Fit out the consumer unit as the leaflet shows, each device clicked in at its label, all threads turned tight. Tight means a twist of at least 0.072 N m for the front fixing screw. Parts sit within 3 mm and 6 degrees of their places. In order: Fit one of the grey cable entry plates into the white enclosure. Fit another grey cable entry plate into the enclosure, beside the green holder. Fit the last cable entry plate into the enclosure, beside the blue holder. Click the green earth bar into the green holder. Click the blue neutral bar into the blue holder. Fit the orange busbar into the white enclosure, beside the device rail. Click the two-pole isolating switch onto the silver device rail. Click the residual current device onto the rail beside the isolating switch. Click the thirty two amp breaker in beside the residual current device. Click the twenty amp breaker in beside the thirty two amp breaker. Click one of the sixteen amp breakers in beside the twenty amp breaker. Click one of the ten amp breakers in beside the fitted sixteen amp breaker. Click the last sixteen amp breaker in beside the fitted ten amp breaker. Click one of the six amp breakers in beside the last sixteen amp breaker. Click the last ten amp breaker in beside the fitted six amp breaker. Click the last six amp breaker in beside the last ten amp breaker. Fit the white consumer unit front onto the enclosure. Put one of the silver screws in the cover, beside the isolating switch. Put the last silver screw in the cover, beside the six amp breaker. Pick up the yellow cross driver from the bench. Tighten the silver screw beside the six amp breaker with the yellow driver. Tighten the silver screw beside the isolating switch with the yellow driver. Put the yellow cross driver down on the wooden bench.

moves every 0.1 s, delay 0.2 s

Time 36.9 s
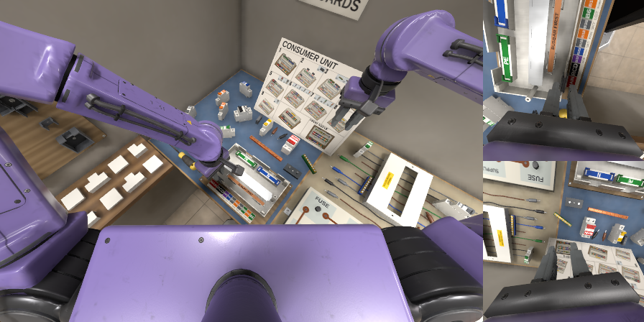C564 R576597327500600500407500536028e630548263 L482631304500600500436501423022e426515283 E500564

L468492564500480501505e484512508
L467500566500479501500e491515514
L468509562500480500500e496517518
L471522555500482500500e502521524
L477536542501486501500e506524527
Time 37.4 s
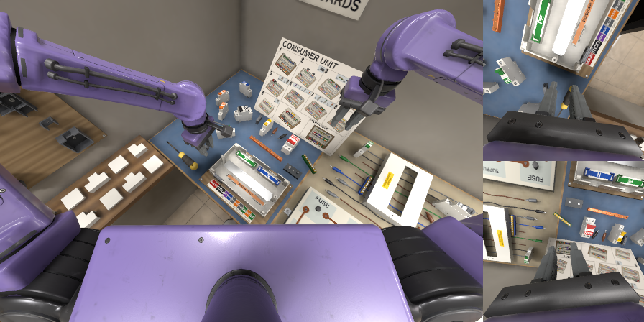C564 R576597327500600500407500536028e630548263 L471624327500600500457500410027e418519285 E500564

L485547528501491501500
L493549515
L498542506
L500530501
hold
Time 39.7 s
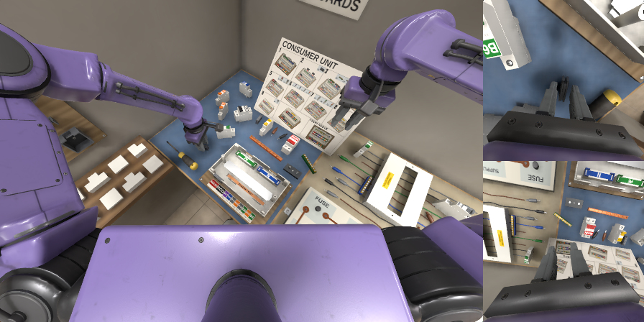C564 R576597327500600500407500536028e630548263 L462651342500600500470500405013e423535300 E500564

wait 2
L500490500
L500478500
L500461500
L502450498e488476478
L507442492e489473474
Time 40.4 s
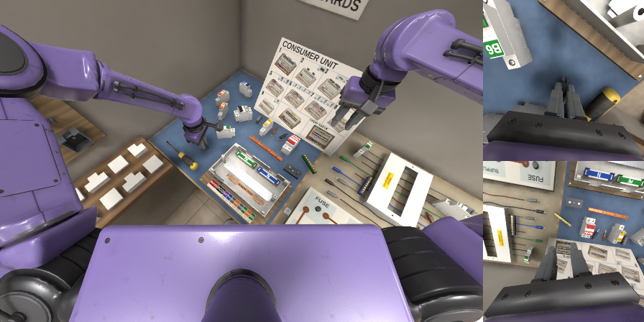C564 R576597327500600500407500536028e630548263 L462646342500600501470500405011e422531298 E500564

L515442486499502500500e493473473
L523453478499503500500e501475477
L528469474499504500500e507481483
L526484475500504500500
L521494481500503500500
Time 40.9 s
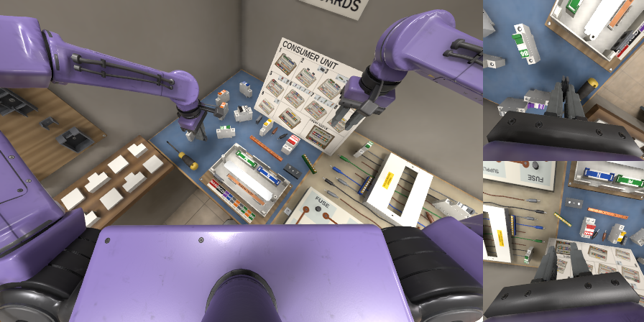C564 R576597327500600500407500536028e630548263 L467626337500600501468501405011e420521288 E500564

L512499489
L505500495
hold
hold
hold
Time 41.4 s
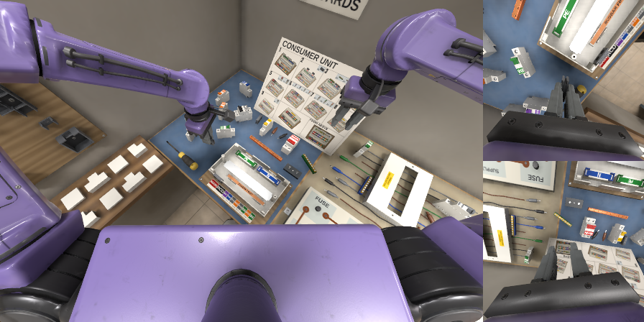C564 R576597327500600500407500536028e630548263 L474623331500600501465500406011e423518286 E500564

B500500499
B499500491
B497500475
R501500499 L501500500 B496500455
B494500439
B493500430
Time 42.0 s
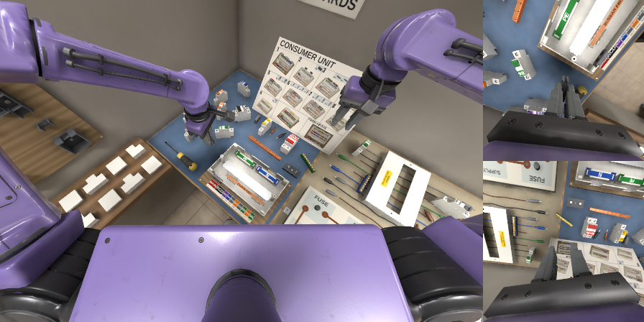C564 R576597327500600500407500536028e631548260 L474623331500600500465500406011e424518287 E500564

R502500499 B492500428
B493500431
L499500500 B494500439
L499500500 B496500453
B497500471
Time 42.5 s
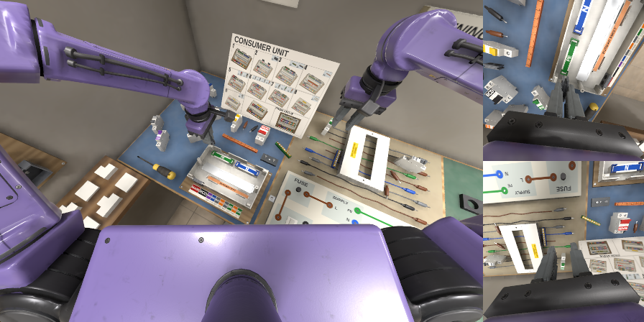C564 R576597327500600500407500536028e630548260 L474623331500600500465500406011e424518288 E500564

R499500501
R498500501 L498500500
hold
R498500501 L498500500
hold
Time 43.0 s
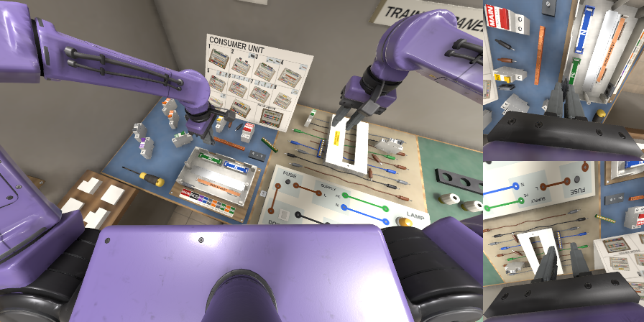C564 R576597327500600500407500536028e630548263 L474623331500600500465500406011e423518286 E500564

hold
hold
hold
L500509500
L500518500
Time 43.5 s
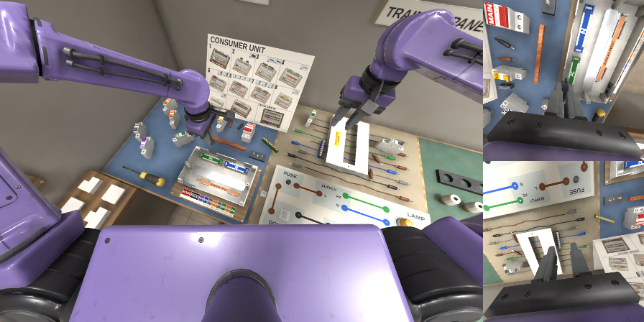C564 R576597327500600500407500536028e630548263 L474623331500600500465500406011e423518286 E500564

L501529500500501500500
L501533501
L501530500e508513516
L500524500500500500500
hold
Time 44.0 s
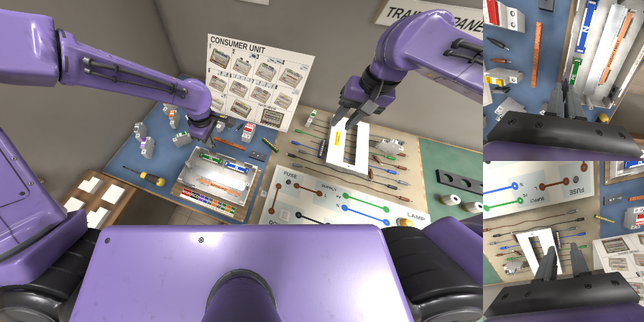C564 R576597327500600500407500536028e630548263 L474632331500600500464500407011e426522291 E500564

L499507499
hold
hold
hold
hold
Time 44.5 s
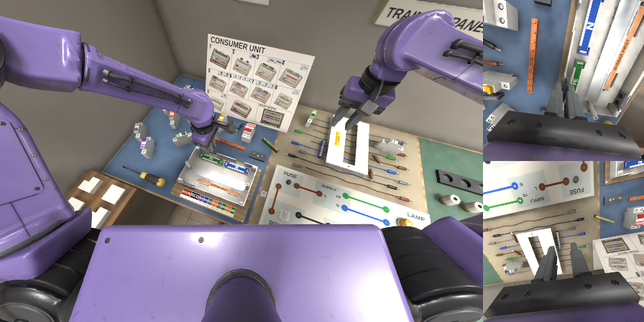C564 R576597327500600500407500536028e630548263 L474637331500600500464500407011e427524293 E500564

hold
L500500500
L500503501
L500505501
L500507501
L500507500
L500507500
L500507500
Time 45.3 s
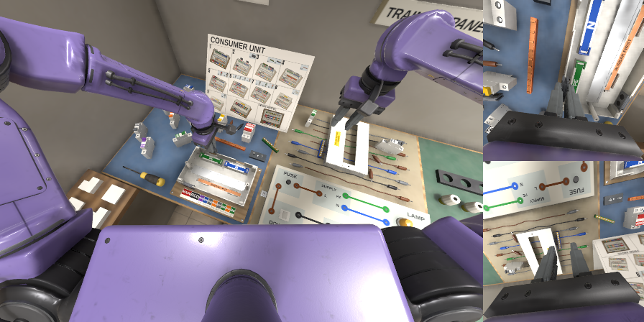C564 R576597327500600500407500536028e630548263 L474639331500600500464500407011e428525294 E500564

L500507500
L500507500
L500507500
L500507500
L500507500
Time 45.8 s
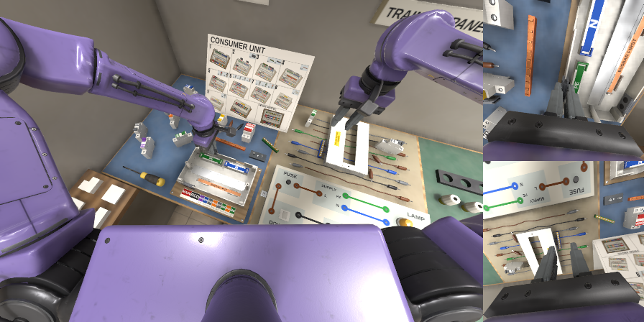C564 R576597327500600500407500536028e630548263 L474642331500600500464500407011e429526296 E500564

L500507500
L500507500
L500507500
L500507500
L500505500
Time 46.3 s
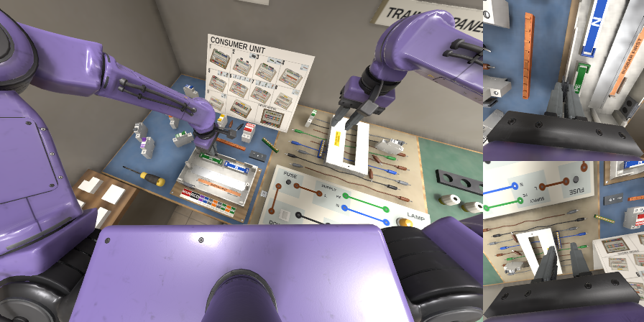C564 R576597327500600500407500536028e630548263 L474645331500600500464500407011e431527297 E500564

L500503500
L500500500
hold
hold
hold
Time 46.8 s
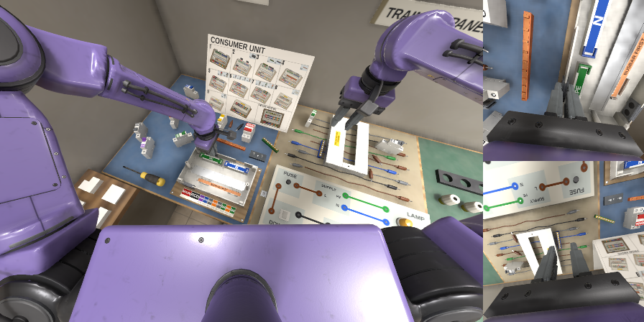C564 R576597327500600500407500536028e630548263 L474646331500600500464500407011e431527297 E500564

hold
hold
L500500500500500500510
L500500500500500500508
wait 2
L500496500
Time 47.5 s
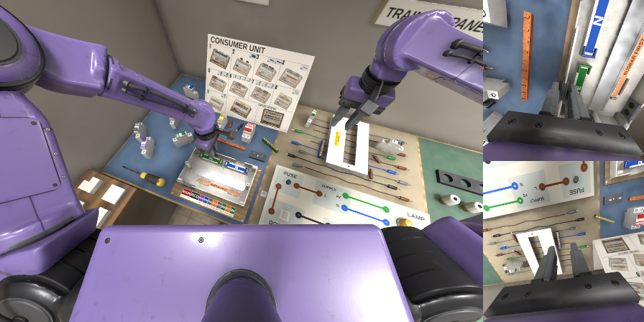C564 R576597327500600500407500536028e630548263 L474646331500600500464500407019e431527297 E500564

L500486500
L500472500
L499457500e484482480
L499450505500504500500e480483479
L498451517500513500500e477493487
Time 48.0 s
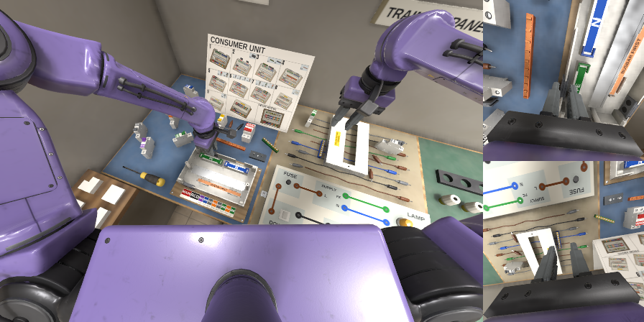C564 R576597327500600500407500536028e630548263 L474639331500600500464500407019e429524293 E500564

L498461530500523500503
L496477543499532500500
L496491550499537500503
L495499552499539500500e494534525
L496500552500539500500e497536525
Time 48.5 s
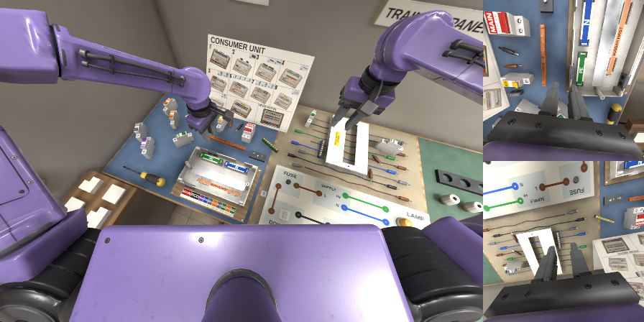C564 R576597327500600500407500536028e630548263 L473624341500600500441500419023e421526294 E500564

L496500552501539500500
L496500552501539500503
L496501552501540500500
L496503552501539500500
L497509550501538500500
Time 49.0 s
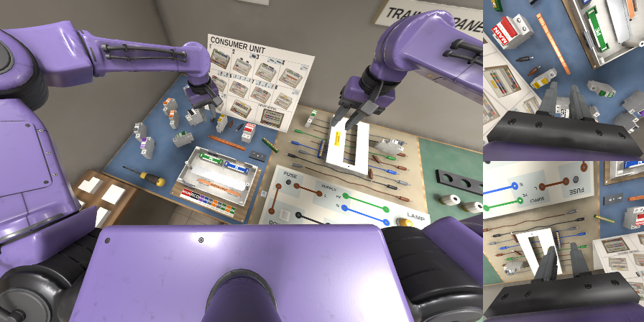C564 R576597327500600500407500536028e630548263 L471624365500600499405500468026e422540303 E500564

L497518545501533500500e521541519
L498531534501526500500e519541516
L499538522501517500503e515536512
L500537511501509500500e509527507
L500528505
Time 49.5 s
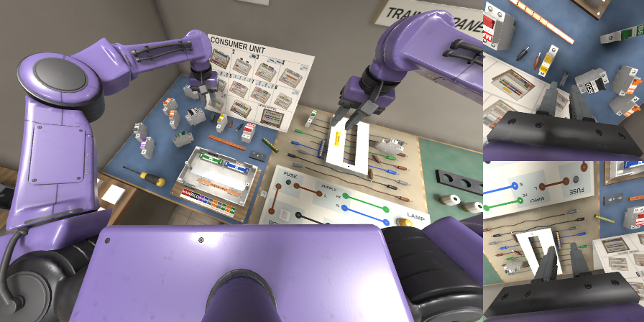C564 R576597327500600500407500536028e630548263 L470630381500600499400500509026e430556311 E500564

hold
hold
L500501500
L500500500500500500500
L500500500
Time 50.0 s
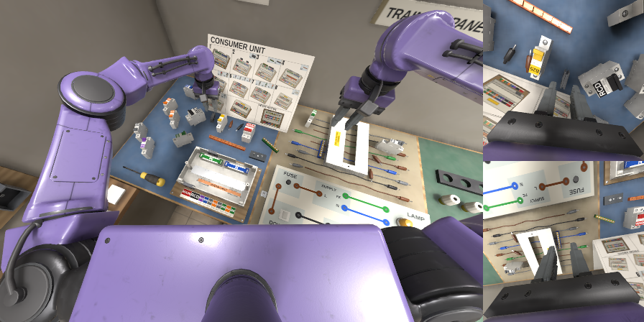C564 R576597327500600500407500536028e630548263 L470639383500600500401500515029e432561312 E500564

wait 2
L502507499500504500500
L502514498500508500500
L503523498500509500500
L501527499500507500500
L501527499500504500500
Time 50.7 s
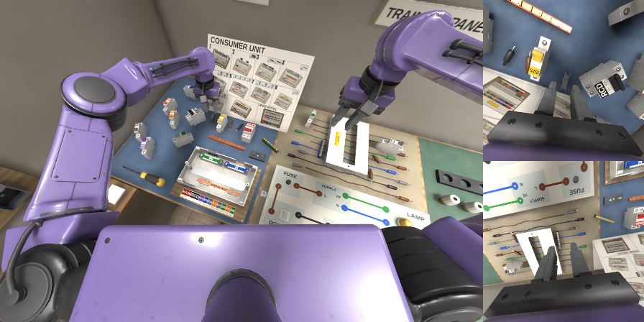C564 R576597327500600500407500536028e630548263 L471643382500600500402500521029e432563312 E500564

L500523500
L500514499
L500507500
hold
L500500500
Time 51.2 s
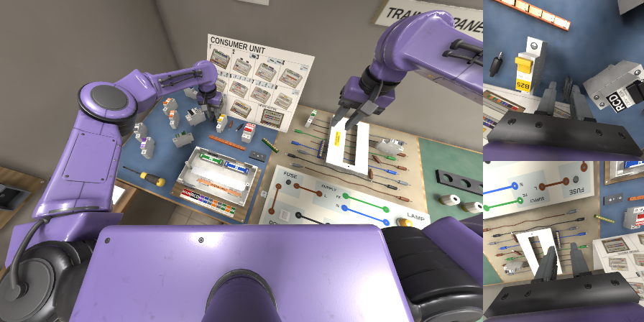C564 R576597327500600500407500536028e630548263 L471651382500600500403500525029e434567313 E500564

hold
L500500500500500500471
L500500500
hold
hold
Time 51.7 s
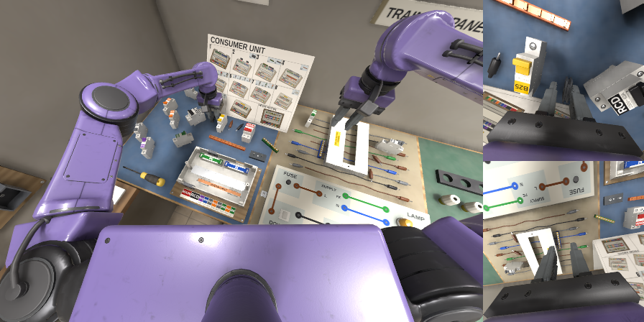C564 R576597327500600500407500536028e630548263 L471651382500600500403500525011e434568313 E500564

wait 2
L500488500
L500474500
L500454500e491476496
L501442496500498500500e489469494
L506437487500492500500e487462491
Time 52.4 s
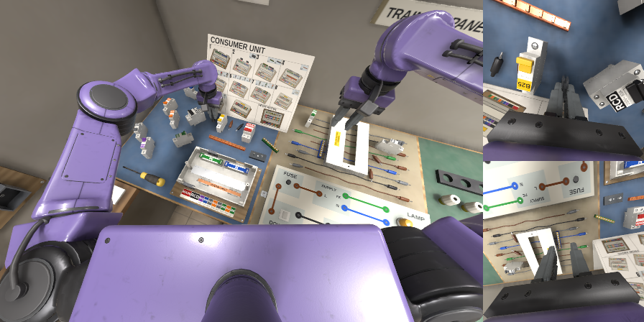C564 R576597327500600500407500536028e630548263 L471645382500600500403500525011e433563312 E500564

L511441476500484500500e486456487
L519458463500476500500e488456485
L523476453499469500500e491459484
L526491447499465500500e496463485
L527498445499463500500e501465485
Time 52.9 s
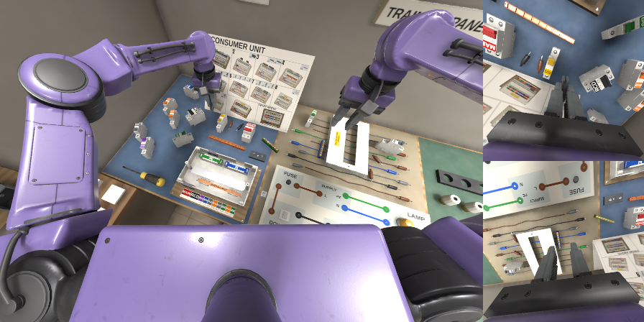C564 R576597327500600500407500536028e630548263 L475624375500600501400500507011e427546307 E500564

L528500445499463500500e506466484
L527501445499463500500e511467484
L527501445499463500500e515468482
L527500445499463499500e519468481
L527501445499463499500e522469480
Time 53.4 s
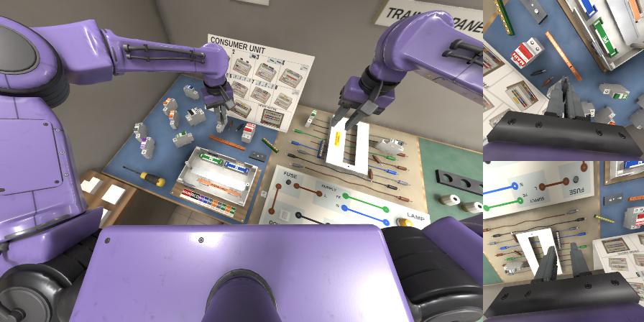C564 R576597327500600500407500536028e630548263 L486623352500600501410500456011e430532300 E500564

L527501446500464500500e526470479
L526505447500465500500
L525510450500467500500
L520522459499473500500
L515533470499480500500
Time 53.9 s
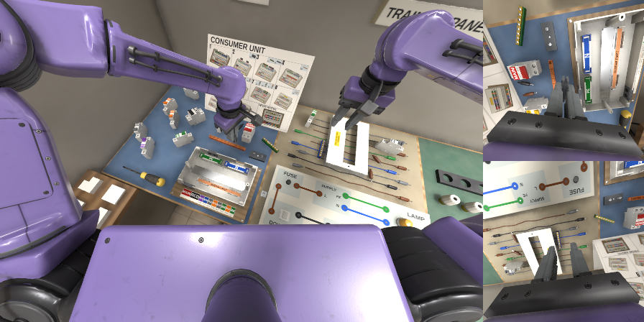C564 R576597327500600500407500536028e630548263 L497624330500600501443500418011e441520292 E500564

L508536483499488499500e524508505
L504531492500494499500e516510508
L501519498
hold
hold
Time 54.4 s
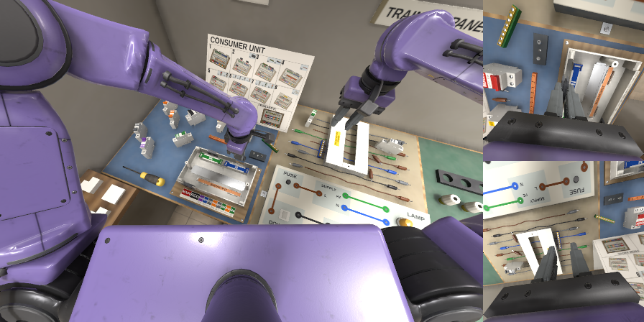C564 R576597327500600500407500536028e630548263 L502636320500600500464500407010e450521292 E500564

hold
hold
hold
hold
L500501500
L500503500
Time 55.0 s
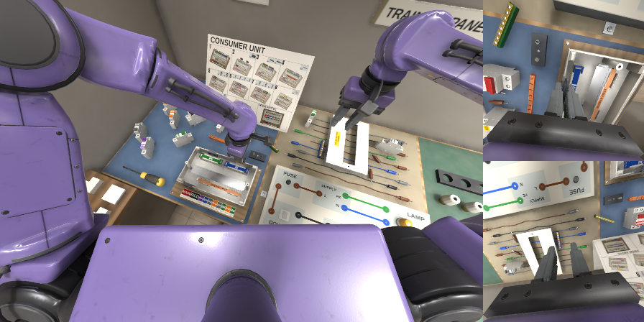C564 R576597327500600500407500536028e630548263 L502637320500600500464500407010e451522292 E500564

L500505501
L500506501
L500507501
L500507500
L500507500
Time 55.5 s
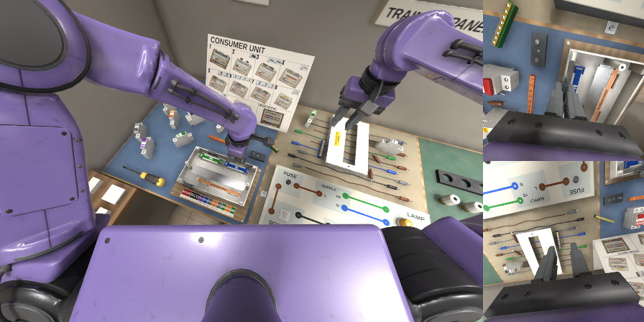C564 R576597327500600500407500536028e630548263 L502639320500600500464500407010e452523293 E500564

L500507499
L499507500500500501500
L499507500
L499507500
L500507500
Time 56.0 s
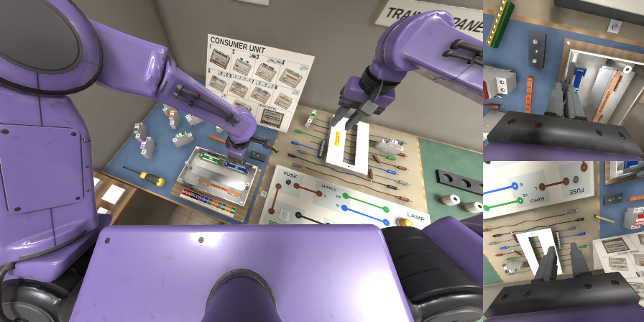C564 R576597327500600500407500536028e630548263 L502642320500600500464500407010e454524294 E500564

L500507500
L500507500
L500507499
L500507499
L500506500
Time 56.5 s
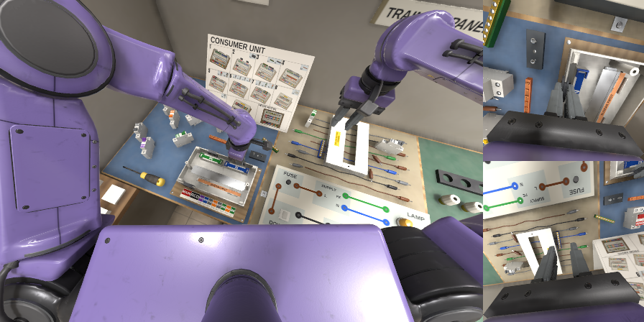C564 R576597327500600500407500536028e630548263 L502645320499600500464500407010e455525295 E500564

hold
L500500500
hold
hold
hold
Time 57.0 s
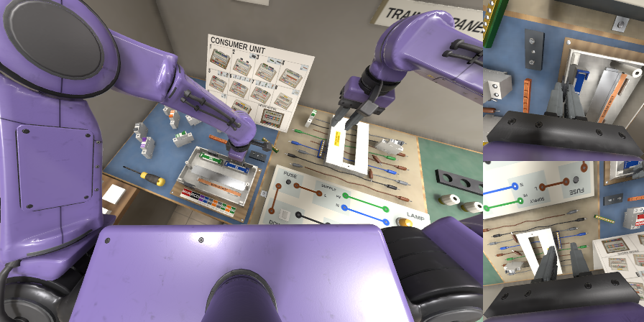C564 R576597327500600500407500536028e630548263 L502646320499600500464500407010e456526295 E500564

hold
hold
R493504503500495500500 L500500500500500500510
R486509506500489500500 L500498500500500500508
R475516510500481500500 L499488500
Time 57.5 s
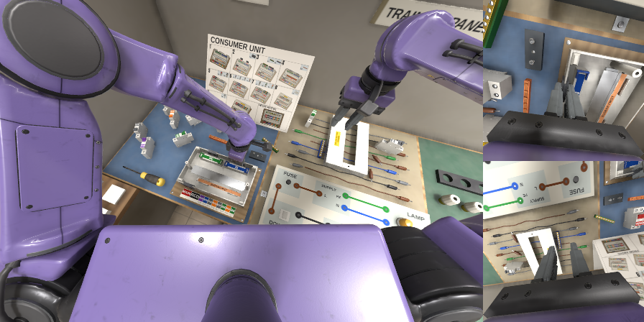C564 R576597327500600500406500535028e630548263 L502646320499600500464500407021e456526295 E500564

R467521514500476500500 L499474500
R461525516500471500500 L498457500
R457527518500468500500 L494446500e471475480
R455529518500466500500 L476444501e456474478
R454530519501465501497e473506542 L455450502
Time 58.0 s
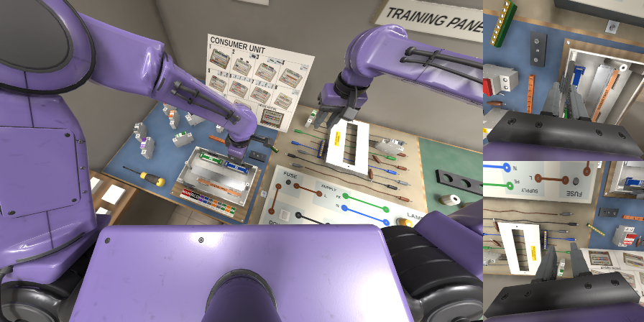C564 R563606333500600499400501502028e623544275 L502634320499600500464500407018e451520290 E500564

R453530519501465501500e472510541 L434462503
R453530519501465501500e470514540 L423472504
R456533518500467500500e469515537 L418479503499500500500
R460538517500470501500e470520534 L418482503499500500500
R468545514501476501500e476524528 L424484502
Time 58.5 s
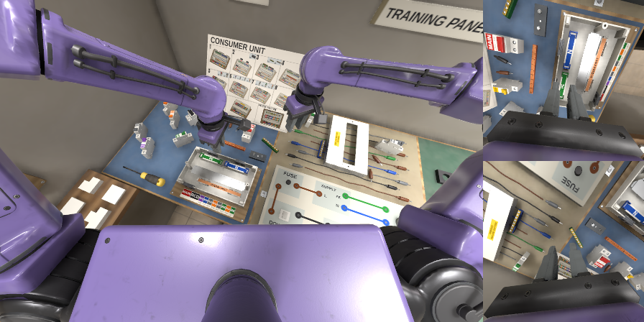C564 R545618341501600499411500455025e611547292 L478618322500600501464501407018e425513280 E500564

R477552510501482501500e481527523 L432486502
R487554506501489500500e487527517 L447489501
R494552503e492526512 L462492501
R498543501 L478496501
R500532500
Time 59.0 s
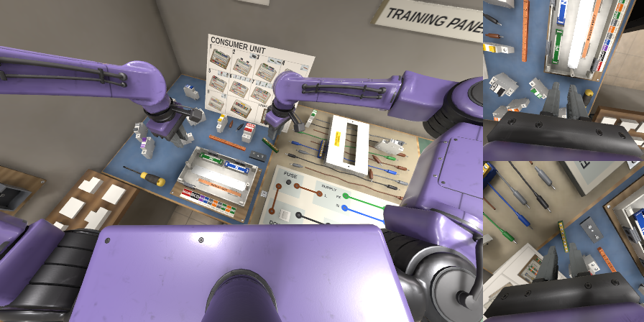C564 R535638345501600499425500434025e602557302 L452612323501600500464500407018e405515267 E500564

R501519500
hold
hold
R500500500
hold
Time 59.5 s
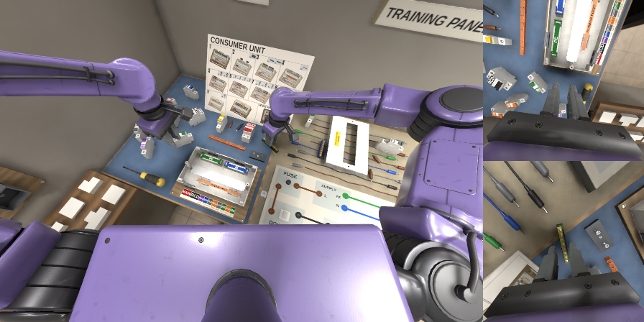C564 R535647345501600500425500434025e601561303 L449612323500600500464500407018e404515266 E500564

hold
R500508500500499501500
R500517500
R500522500
R500520500
R500513500
hold
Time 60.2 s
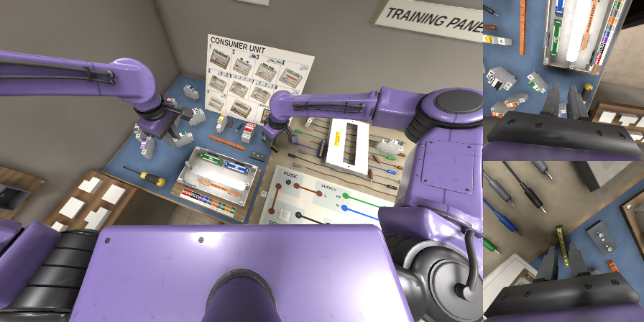C564 R535652345500600500425500433025e600564304 L449612323500600500464500407018e404515266 E500564

R500502500
hold
R500500499500500500475
hold
hold
